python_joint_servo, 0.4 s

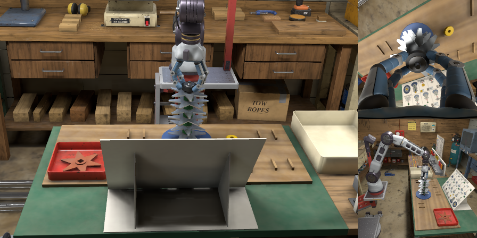R joints 5 21 99 0 60 -73, 810 -48 234, 1 1 -100, 39 92 1, 36, tips 19 -26 146, 18 26 146, -18 26 147, -18 -25 146. Torso joints 422. Base. Camera 2215 -193 844, -88 7 -47, 6 100 3
arm.servo_j([0.093, 0.359, 1.725, 0.008, 1.052, -1.270])
arm.gripper.move(0.036)
arm.move_thumb(0.019, -0.026, 0.146)
arm.move_index(0.018, 0.026, 0.146)
arm.move_middle(-0.018, 0.026, 0.147)
arm.move_ring(-0.018, -0.025, 0.146)
torso.move(0.422)
base.move(0.000, 0.000, 0.000)

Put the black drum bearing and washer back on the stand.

arm.servo_j([0.093, 0.361, 1.728, 0.009, 1.046, -1.345])
arm.gripper.move(0.020)
arm.move_thumb(0.019, -0.019, 0.144)
arm.move_index(0.019, 0.017, 0.144)
arm.move_middle(-0.017, 0.015, 0.144)
arm.move_ring(-0.017, -0.015, 0.143)
